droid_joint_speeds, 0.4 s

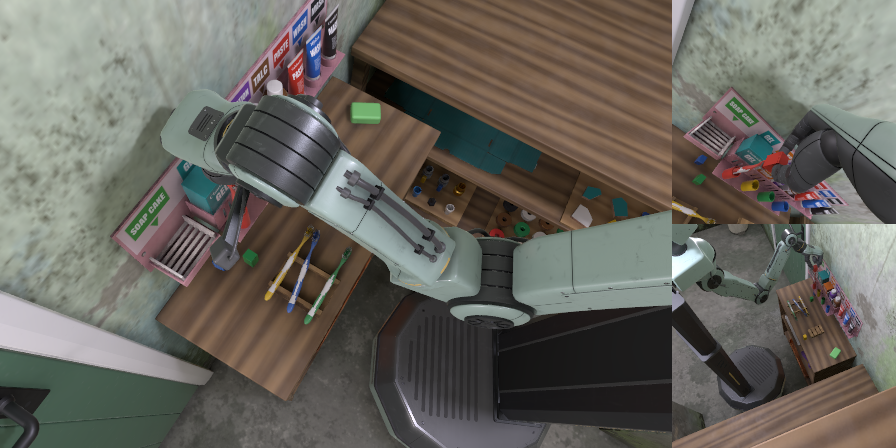R joints 3 25 113 -27 -104 3, 641 -120 1118, -9 -26 -96, 90 -43 3, 6, tips 20 39 148, 21 75 150, 8 54 75, -13 52 67. Torso joints 745. Camera 504 155 1654, -3 -37 -93, -99 -11 7

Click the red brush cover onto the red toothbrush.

[0.00, -0.01, -0.01, 0.00, 0.01, 0.01, 1.00, 0.000, 0.000, 0.000, 0.000, 0.000, 0.000, 0.000, 0.000, 0.000, 0.000, 0.000, 0.000, 0.000]
